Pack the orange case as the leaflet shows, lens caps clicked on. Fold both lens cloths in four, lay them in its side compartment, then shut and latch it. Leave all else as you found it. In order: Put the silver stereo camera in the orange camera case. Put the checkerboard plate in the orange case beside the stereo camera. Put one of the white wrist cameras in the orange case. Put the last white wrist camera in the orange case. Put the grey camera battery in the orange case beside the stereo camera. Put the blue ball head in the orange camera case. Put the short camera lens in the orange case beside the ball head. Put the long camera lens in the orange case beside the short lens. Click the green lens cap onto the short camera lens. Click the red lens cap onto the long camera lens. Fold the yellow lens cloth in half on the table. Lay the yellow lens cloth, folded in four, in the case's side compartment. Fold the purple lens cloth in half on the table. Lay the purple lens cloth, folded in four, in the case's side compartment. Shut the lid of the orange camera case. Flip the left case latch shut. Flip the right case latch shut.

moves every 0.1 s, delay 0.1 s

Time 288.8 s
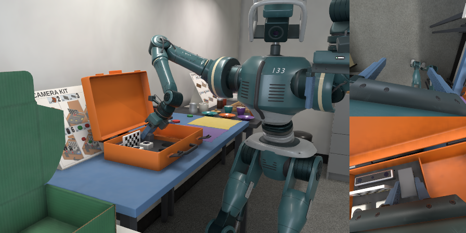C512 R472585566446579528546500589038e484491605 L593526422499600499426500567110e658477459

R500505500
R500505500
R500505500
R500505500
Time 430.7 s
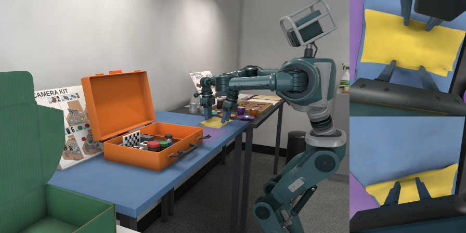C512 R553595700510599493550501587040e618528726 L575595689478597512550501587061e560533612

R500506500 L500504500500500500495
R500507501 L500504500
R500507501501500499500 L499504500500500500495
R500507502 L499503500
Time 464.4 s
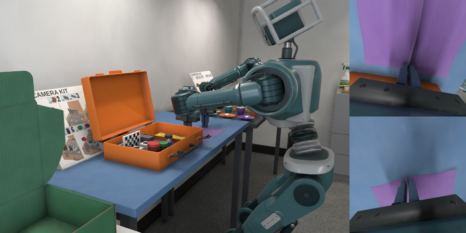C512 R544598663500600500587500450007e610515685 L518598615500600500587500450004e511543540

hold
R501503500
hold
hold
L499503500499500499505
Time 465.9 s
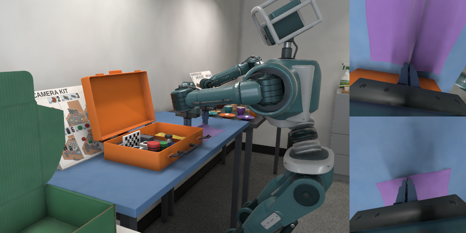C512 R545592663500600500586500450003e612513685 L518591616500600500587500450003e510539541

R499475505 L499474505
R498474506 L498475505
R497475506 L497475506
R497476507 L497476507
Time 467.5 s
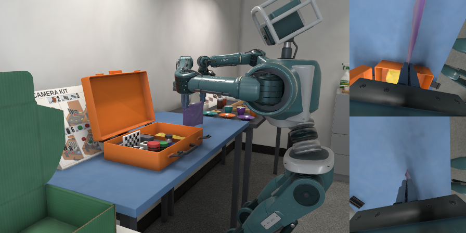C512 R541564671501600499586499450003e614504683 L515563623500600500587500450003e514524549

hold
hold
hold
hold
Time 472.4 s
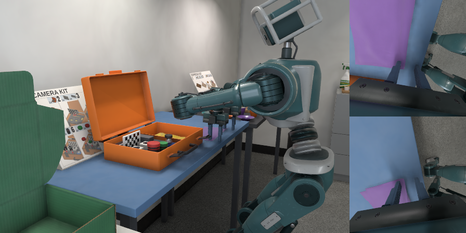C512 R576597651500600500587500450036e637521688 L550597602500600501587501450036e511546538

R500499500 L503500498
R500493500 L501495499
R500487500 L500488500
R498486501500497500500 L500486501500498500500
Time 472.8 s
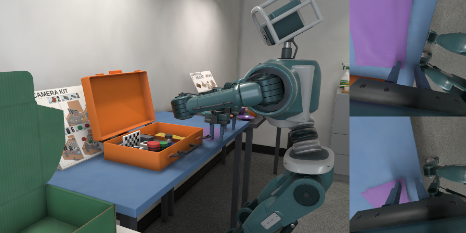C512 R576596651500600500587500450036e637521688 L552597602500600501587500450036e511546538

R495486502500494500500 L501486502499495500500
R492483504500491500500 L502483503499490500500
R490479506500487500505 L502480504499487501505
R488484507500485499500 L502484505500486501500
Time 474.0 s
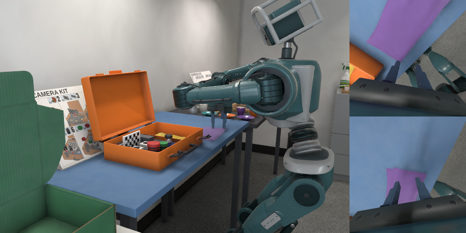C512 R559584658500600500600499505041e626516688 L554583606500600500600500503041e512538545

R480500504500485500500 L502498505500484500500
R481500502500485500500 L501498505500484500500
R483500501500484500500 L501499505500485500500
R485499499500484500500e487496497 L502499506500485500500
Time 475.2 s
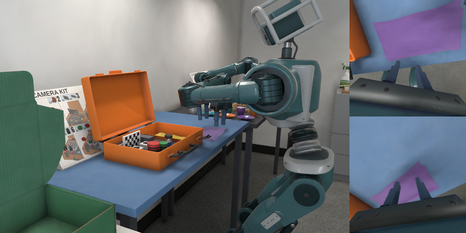C512 R541584652509599494572498569041e604515683 L557583617496600503574501567041e518538554

R489504481495487495500 L502503520503485503500
R490503482495488496500 L502503519502487502500
R492503485496490497500 L502503516502490502500
R495502489498493497500 L501502511502493502500
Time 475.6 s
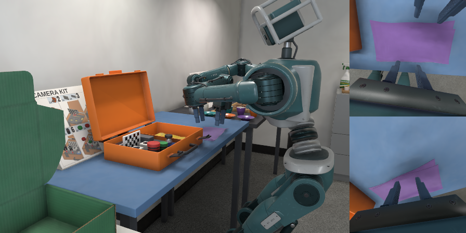C512 R536586644518598489556499583041e594517678 L558584626492600505557501582041e523538560

R496501493499496498500 L501501507501495501500
R498501496499498500500
L500500501
R500500500500500500500
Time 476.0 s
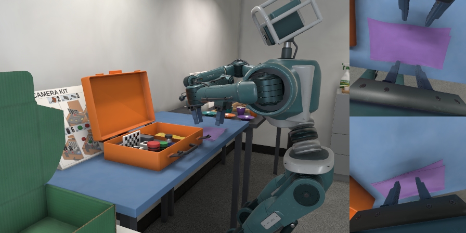C512 R535587640522597488550500587041e590518676 L558585630489599505550501587041e525538563

hold
L499500500
R498501501 L497502499500499500500
R497503501500499500500 L493505498500498500500
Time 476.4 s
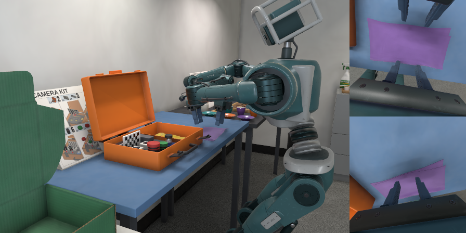C512 R535587640522597488550500587041e590518676 L558585630489599506550501586041e525538562

R495506501500497500500 L489508496500497500500
R494508501500497500500 L486511495501496500500
R493508501500497500500 L486514495501495500500
R492508501500497500500 L486515495500495500500
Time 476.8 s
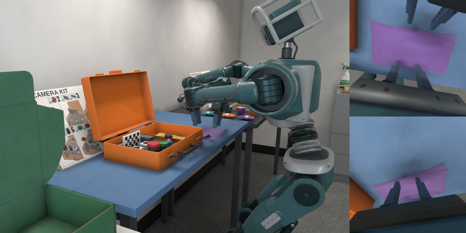C512 R532589641522597488547500588041e588519675 L554588628489599506546500589041e523540560

R493507501500497500500 L489514496e495503493
R494506501500497500500 L492513497
R496505501 L495510499
R497503501 L497507499
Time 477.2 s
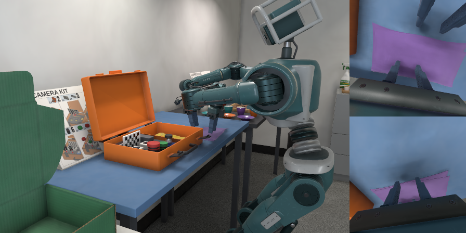C512 R529592641523597489543500590041e585521673 L549594626489599505542500591041e521542556

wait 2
L500500500
hold
R500500500
hold
R500500500500499500500 L500501501
L500502501
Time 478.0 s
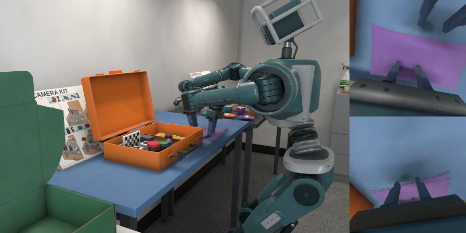C512 R529593641523597489543500591041e584522672 L548596626489599505542500591041e521543556

L500502500
hold
L500501500
L501501499
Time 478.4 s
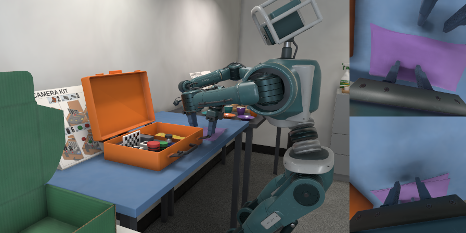C512 R529593641523597490542500591041e584522672 L548597626489599505542500591041e521544556

L502502498
L503502498
L503501498500499499497
L504502498500500499490
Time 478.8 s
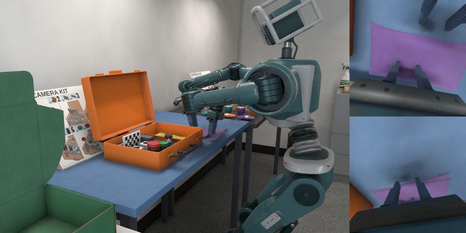C512 R529593641523597490542500591041e584522672 L549597626489599506542500591041e521544556

L504502498
L503502499500500500509
hold
hold
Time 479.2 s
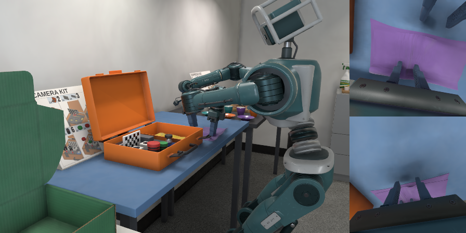C512 R529593641523597490542500591041e584522672 L550597625489599506542499591034e521544555

hold
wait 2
R501500499 L500499500
R503500498 L500496500499500500500
R504500497 L501492501
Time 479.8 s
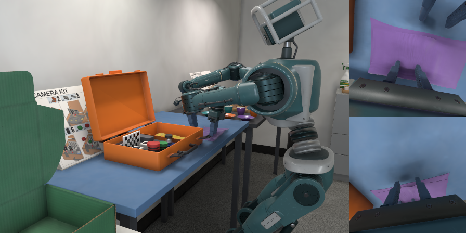C512 R529593641523597490542500591041e584522672 L550597625489599505542500591040e521544555

R505501496 L502489502
R506502496500499501500 L506490504
R506502496 L510492506
R506502496500499500500 L513495506
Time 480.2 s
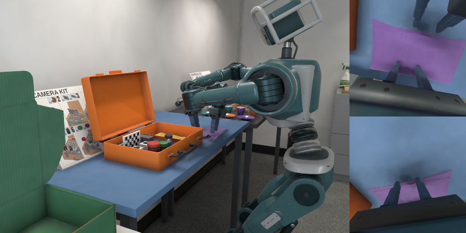C512 R531594639522597490541500591041e586522673 L552593626489599505542500591040e521542557

R506502496 L513498506
R506503497 L513502505
R505504498 L512505504
R504505498 L508506503
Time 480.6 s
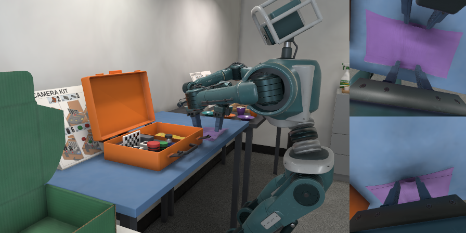C512 R534595638522597490540500591041e587522674 L558593629489599505542500591040e525542561

R503504498 L503507501
R502503498 L501507500
R502503499 L500506499
R501503499 L500504500
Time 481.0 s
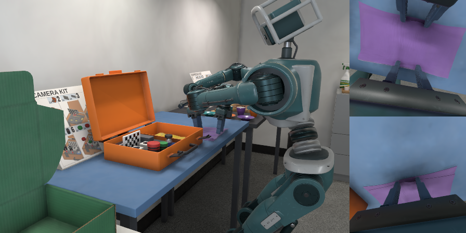C512 R535596637522597490540500592041e587522675 L559595629489599505542500591040e526544562

R500503500 L500503500
R500503500 L500503500
R500503500 L499503500
R500503500 L499503500
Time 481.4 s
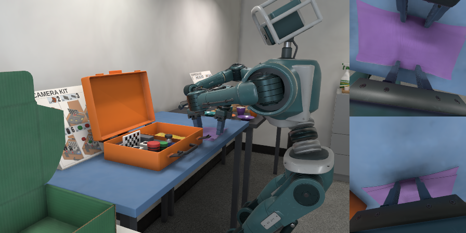C512 R535597637522597490540500591041e587523675 L559597629489599505542500591040e526545562

R500504500 L500503500
hold
L500502500
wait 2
R500504500500500500495 L500502500499500500495
hold
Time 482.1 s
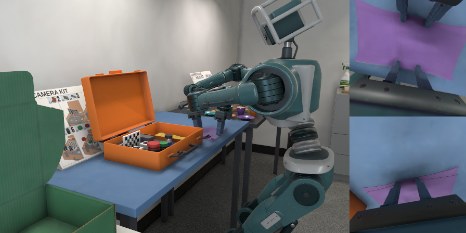C512 R535597637522597490540500592040e587523675 L559597629489599505542500591040e526545562

R500504500500500499495 L500502500500500500495
R501504500
R501504500500500500495 L499502499499500500495
hold
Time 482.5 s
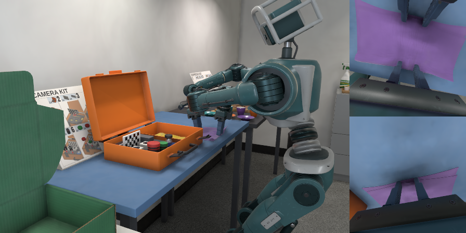C512 R535597637522597490540500592030e587523675 L559597629489599505542500591028e527545562

R501504501500500499495 L499502500500500500495
hold
R501504501500500500495 L500502500499500501495
L500502500
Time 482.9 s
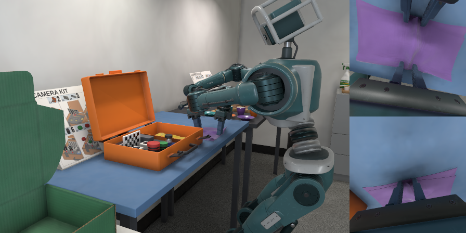C512 R535597637522597490540500592022e587523675 L559597629489599505542500591019e526545562

R501504501500500499495 L500502500500500500495
hold
R501504500500500500495 L499502499500500500496
R501504500
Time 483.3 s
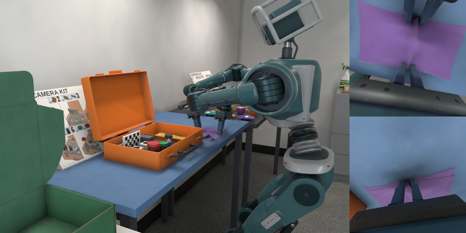C512 R535597637522597490540500592014e587523675 L559597629489599505542500591010e527545562

R501504500500500500496 L500502500499500500497
hold
R501504500500500499497 L500502500500500500497
hold
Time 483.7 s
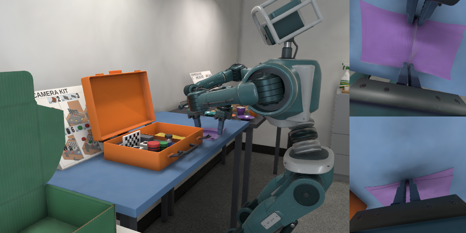C512 R535597637522597490540500592007e587523675 L559597629489599505542500591002e527545562

R500504500500500500497
hold
hold
L500502500499500500505
hold
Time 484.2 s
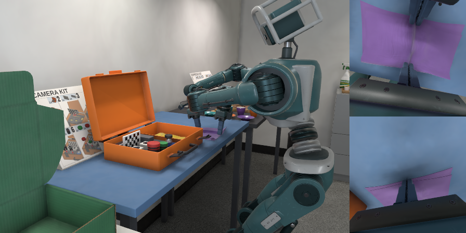C512 R535597637522597490540500591002e587523675 L559597629489599505542500591002e527545562

hold
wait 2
R501499500 L500497500
R501493500e501492500 L499491500
R500484499 L500483500501500499500
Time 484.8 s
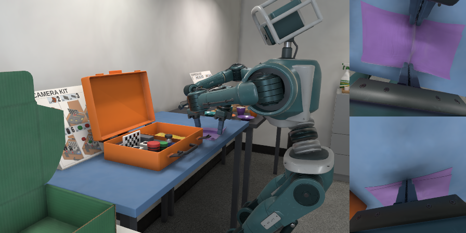C512 R535597637522597490540500592002e587523675 L559597629489599504542501591002e527545562

R500476499 L500477500e496486500
R500473500500501500500 L499474500
R500472500 L499473500500499500500
R500472499500500501500 L500472499
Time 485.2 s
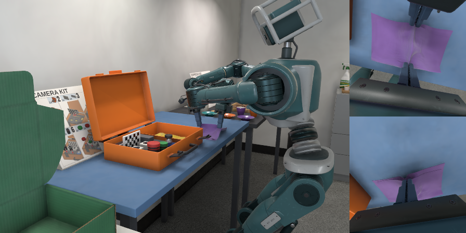C512 R535588637522597490541500591002e589517675 L559588629490599505542499591002e525540562

R499472498501500502500 L500472499e498479502
R499471498501500502500 L500473498500500501500e497472501
R500472498501500502500 L499473497e497470500
R500473497501500502500 L499473497e498470498
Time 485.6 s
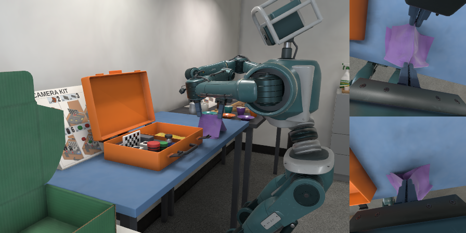C512 R535575636519598491541500591002e591512675 L559575629489599505541500591002e524531563

R499473495501500502500 L499473496e497470495
R498472494501500502500 L498473494500500501500e498472495
R498473493501500502500 L498474493e497478493
R498477492501500502500 L498477493501500501500e498483495
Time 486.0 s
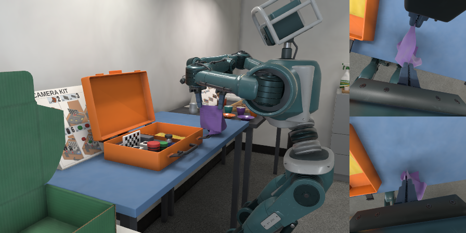C512 R535563634516598493541500591002e592506675 L558563627488599506541500591002e523518561

R499482493 L498482494e498484494
R499487495500500501500 L499487495e499483494
R499491497500500501500 L500492497e500487496
L500496499e500492497
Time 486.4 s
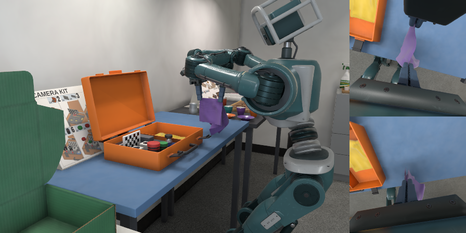C512 R534554632514599494541500591002e592501673 L558554624487599507541499591002e523510559

Le500498499
R500500500
L500500500
hold
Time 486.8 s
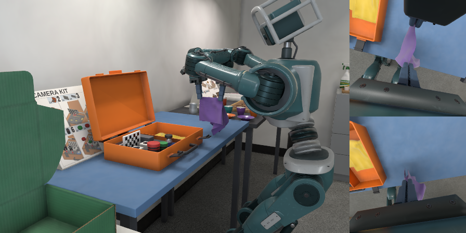C512 R534553631513599494541500591002e592501673 L558553624487599506541500591002e523508558

hold
hold
hold
hold
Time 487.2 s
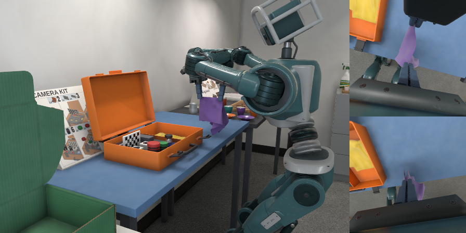C512 R534553631513599494541500591002e592501673 L558553624487599506541500591002e523508558

hold
hold
hold
hold
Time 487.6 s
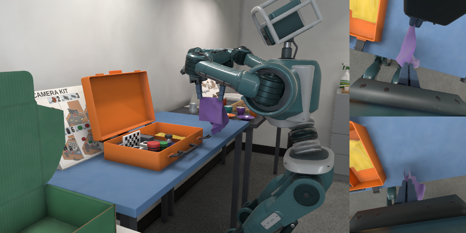C512 R534553631513599494541500591002e592501673 L558553624487599506541500591002e523508558

hold
hold
hold
hold
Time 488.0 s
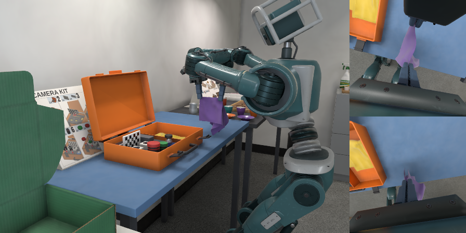C512 R534553631513599494541500591002e592501673 L558553624487599506541500591002e523508558

hold
hold
hold
hold
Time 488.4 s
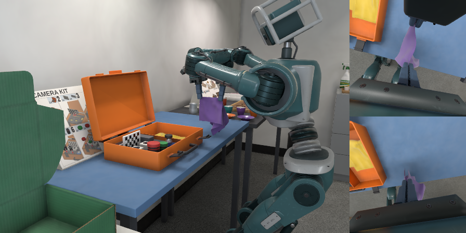C512 R534553631513599494541500591002e592501673 L558553624487599506541500591002e523508558

R500496500 L500496500
R500492500 L500492500500500500524
R500489499 L500489500
R500487499 L500488500
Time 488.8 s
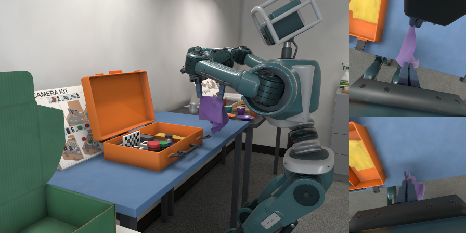C512 R534552631513599494541500591002e592500673 L558552624487599507541499591007e523507558

R500485500 L500486500e504485498
R500484500 L501483499e505479496
R500483500 L503477498e506480497
R500482500 L504474497500500500514e507479496
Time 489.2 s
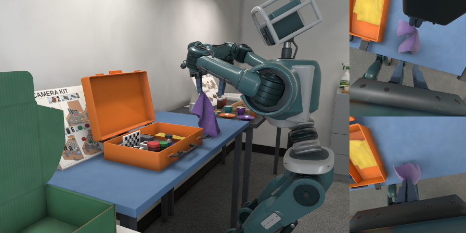C512 R534545631513599494541500591002e592498671 L558545623487599506541500591026e524501557

R501485501500498501500 L503482495500502501500e504484495
R502489502501496502500 L502492493501505502500
R502488504501493502500 L502496490502508503500
R503484505501490503500 L502495486503511504500
